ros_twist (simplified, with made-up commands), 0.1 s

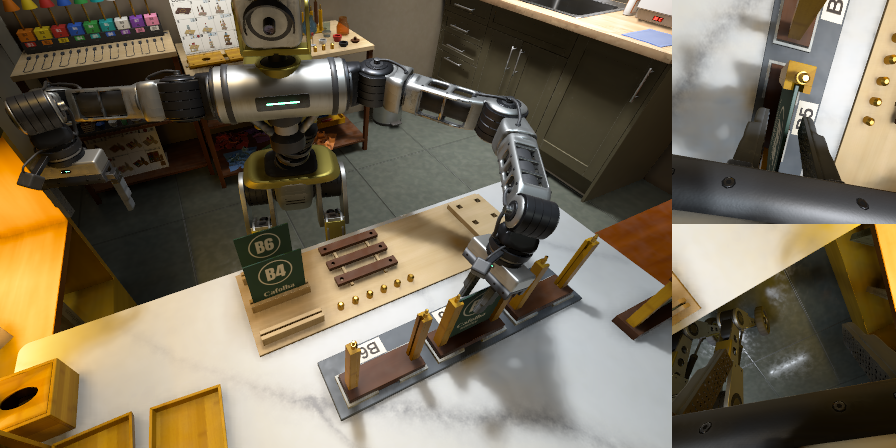R 249 -400 1032, 0 0 -100, 0 -100 0, 110. L 525 318 925, 6 -22 -97, -96 -27 0, 30. Base. Camera 854 4 1512, -70 10 -71, 16 99 -1

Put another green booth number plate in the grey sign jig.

right_twist: {linear: {x: 0.000, y: 0.000, z: 0.000}, angular: {x: 0.00, y: 0.00, z: 0.00}}
right_gripper: {position: 0.110}
left_twist: {linear: {x: -0.018, y: -0.025, z: 0.206}, angular: {x: 0.00, y: 0.00, z: 0.00}}
left_gripper: {position: 0.030}
cmd_vel: {linear: {x: 0.000, y: 0.000}, angular: {z: 0.00}}
